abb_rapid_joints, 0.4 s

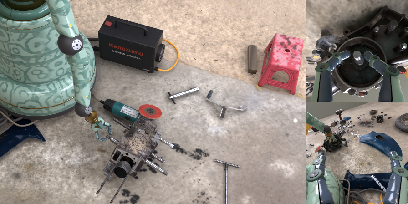R joints 10 25 -4 90 105 -66 -1, 373 -117 391, 29 93 -24, 93 -34 -16, 83, tips 0 -50 96, 0 49 97. L joints 33 24 -28 20 0 -32 -1, 274 426 152, -3 49 -87, -91 35 22, 19, tips 0 15 97, 0 -14 96. Torso joints 8. Camera 1202 845 1741, -58 -15 -80, -32 95 5
T_ROB_R: MoveAbsJ [9.6,25.4,-4.5,89.9,105.5,-65.9,-0.8], vmax, fine, tool0;
T_ROB_R: g_MoveTo 83.2;
T_ROB_R: Set_thumb [0.0,-49.5,96.4];
T_ROB_R: Set_index [0.0,49.0,96.9];
T_ROB_L: MoveAbsJ [32.7,24.2,-27.8,20.2,-0.4,-32.0,-0.8], vmax, fine, tool0;
T_ROB_L: g_MoveTo 18.7;
T_ROB_L: Set_thumb [0.0,15.2,96.7];
T_ROB_L: Set_index [0.0,-14.4,96.3];
Set_torso [8.4];

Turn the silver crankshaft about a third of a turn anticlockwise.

T_ROB_L: MoveAbsJ [31.6,24.7,-28.7,22.6,-1.6,-33.0,-1.3], vmax, fine, tool0;
T_ROB_L: g_MoveTo 9.6;
T_ROB_L: Set_thumb [0.0,9.2,96.7];
T_ROB_L: Set_index [0.0,-10.4,97.3];
